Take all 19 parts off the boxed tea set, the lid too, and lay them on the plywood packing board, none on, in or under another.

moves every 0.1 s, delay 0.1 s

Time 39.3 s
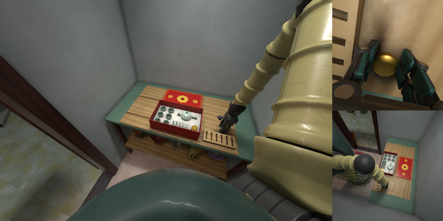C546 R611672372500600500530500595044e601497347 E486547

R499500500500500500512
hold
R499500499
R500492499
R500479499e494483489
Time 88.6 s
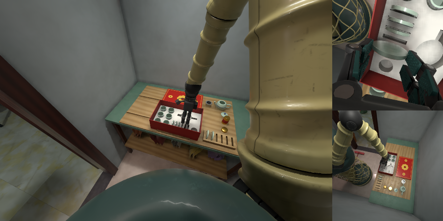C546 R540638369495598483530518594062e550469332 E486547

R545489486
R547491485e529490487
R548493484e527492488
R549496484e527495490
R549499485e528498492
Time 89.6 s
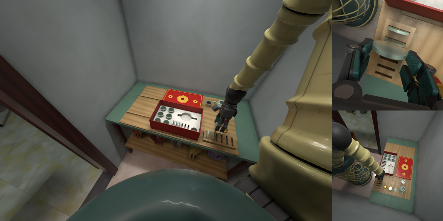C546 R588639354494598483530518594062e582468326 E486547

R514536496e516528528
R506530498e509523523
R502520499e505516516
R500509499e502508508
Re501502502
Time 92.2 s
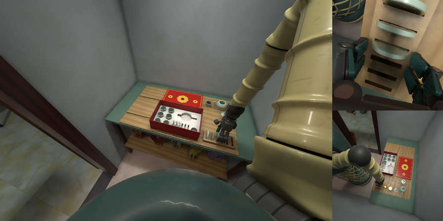C546 R596663352495598483530518594073e594488343 E486547

R501478503
R498467506
R492462508e481471476
R481463512
R469468516
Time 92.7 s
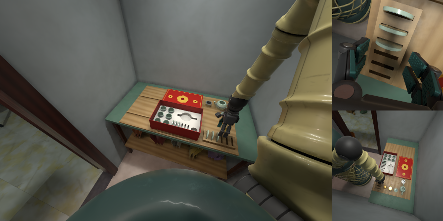C546 R593646356495599484530517594073e586474332 E486547

R461474517
R455480518
R452485517
R450491517
R450495516e466500505
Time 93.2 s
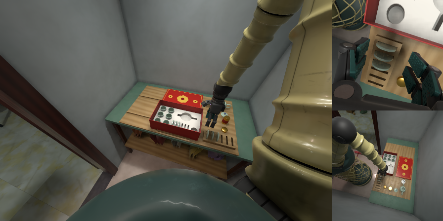C546 R568636365495598483530517594073e566468329 E486547

R450499515
R449503514
R449507514
R452512513
R457518510
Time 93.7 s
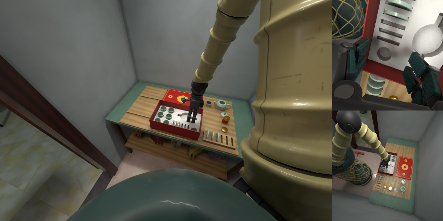C546 R543638372496598483530518594073e550470333 E486547

R468523506
R483526501e489519519
R493529497
R496530495
R498527495
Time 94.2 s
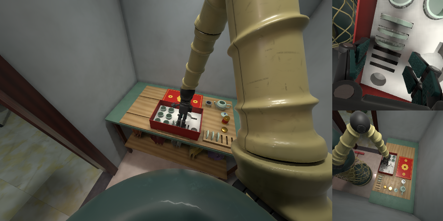C546 R531652374495598483530518594073e540480343 E486547

R500519496
R500511497
hold
hold
hold
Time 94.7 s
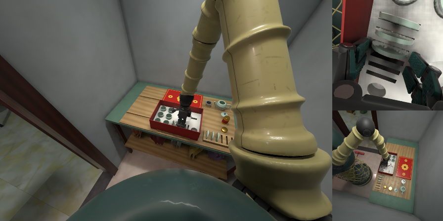C546 R531659372495598483530518594073e541487349 E486547

R500500500500500500481
hold
hold
hold
R499495500
R499486500
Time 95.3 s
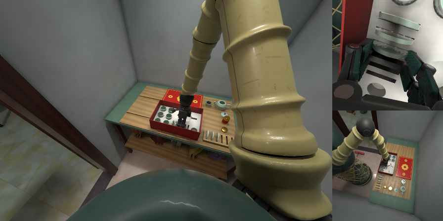C546 R531659372495598483530518594061e541486348 E486547

R499475499500500500490
R500465499
R500463499
R500468500e497478475
R500479501
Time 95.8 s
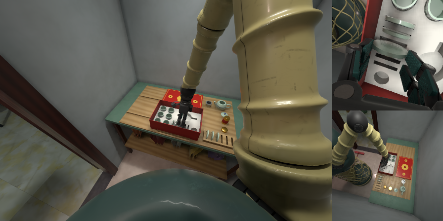C546 R531643372494598484530517594061e541474336 E486547

R500491501
R500498500
hold
hold
R513496496
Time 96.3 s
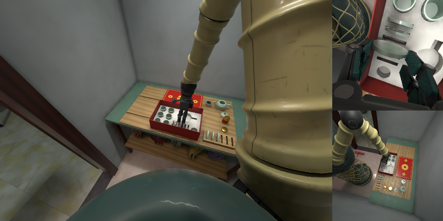C546 R531639372495598483530518594061e541472334 E486547

R528492491
R539489487
R546488485
R548490485
R549492484e527491487
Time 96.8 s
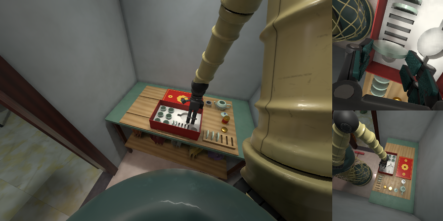C546 R549634366494598484530518594061e558466328 E486547

R550494484
R551496484
R551498484
R551502484
R550507484
